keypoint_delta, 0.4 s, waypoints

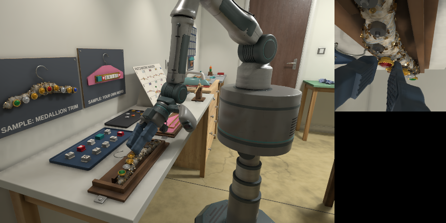R -100 294 569, -51 61 -61, 67 -16 -72, 19. Base. Camera 350, 0 29 96, 100 0 0

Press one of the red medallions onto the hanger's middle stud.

R500495500491504510511498488 B500500500
